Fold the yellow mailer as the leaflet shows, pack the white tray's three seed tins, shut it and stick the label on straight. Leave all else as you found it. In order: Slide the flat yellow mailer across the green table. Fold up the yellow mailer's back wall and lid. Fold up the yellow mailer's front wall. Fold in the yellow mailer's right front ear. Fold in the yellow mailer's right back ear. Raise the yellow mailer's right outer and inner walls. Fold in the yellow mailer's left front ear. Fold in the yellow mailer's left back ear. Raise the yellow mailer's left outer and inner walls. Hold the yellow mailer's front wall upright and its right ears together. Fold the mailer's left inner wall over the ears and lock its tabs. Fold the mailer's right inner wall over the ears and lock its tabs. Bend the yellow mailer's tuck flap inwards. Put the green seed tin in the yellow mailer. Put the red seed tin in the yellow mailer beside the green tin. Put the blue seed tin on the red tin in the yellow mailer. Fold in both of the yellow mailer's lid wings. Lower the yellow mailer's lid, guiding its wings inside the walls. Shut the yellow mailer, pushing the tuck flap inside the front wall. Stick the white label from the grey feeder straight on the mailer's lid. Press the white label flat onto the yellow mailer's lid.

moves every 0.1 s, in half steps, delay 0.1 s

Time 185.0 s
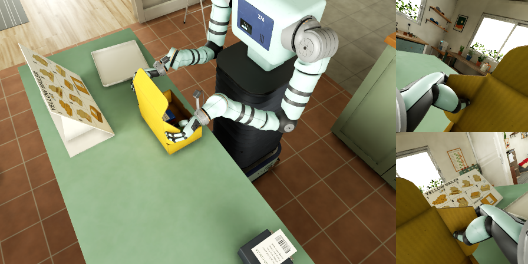C555 R436699438466532412407501537000t513532604i517544604m504547605e516716520 L471699388405532500500499600000t513467603i517455604m503453605e580714414

R509498498501522502500t500498500i501502500m500502500e516498477 L502496509498478500500t500501500i500498500m500498500
R509498498501516502500t500498500i500502500m500503500e512498482 L502496511500484500500t500501500i500498500m500498500
R509496498500510500500t500497500i500503500m500503500e507498489 L501496513500490500500t500502500i500498500m500497500
R511496497500506500500t500494500i500508500m500506500e501498496 L499496512498494500500t500506500i500494500m500494500
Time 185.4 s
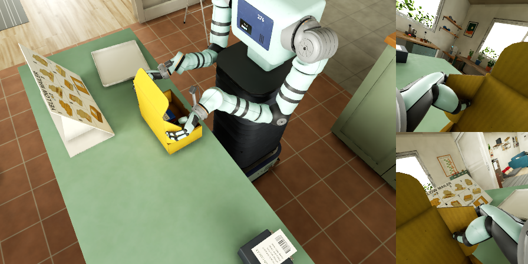C555 R437699438455533417412501548006t513530604i518547605m504549605e519716516 L471699389406532488487499599004t512468604i517452604m503450605e577715422

R511496497500504500500t500491500i500514500m500509500e496498499 L500496510498496500500t500510501i500488501m500491501
R509498496500504500500i499514500e496500499 L499496512500496500500t500510501i500487501
R509498496500504500500i499511500m500505501e494500499 L499498512500496500500i500488500m500495500
R509498496t500497500i499506500e494500501 L499498512t500503500i500494500m500499500
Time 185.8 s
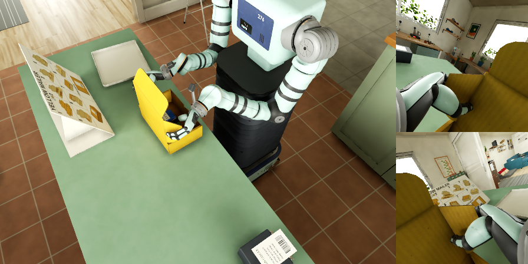C555 R439699437452533419414501551026t513521604i518562605m503558605e518715516 L471699391407532485484499599025t512478604i518439605m503442605e576715425

R510496494t500493500i499509499m500507500e491500502 L497498512t500507500i500491499m500494500
R510498494t500488500i499513499m500512500e491500504 L498498510t500511500i500487499m500489500
R508498494t500487501i500515499m500513500e488500505 L498498510t500514500i500484499m500487500
R508498494t500491500i500511499e486500507 L495498511500502500500i500488499
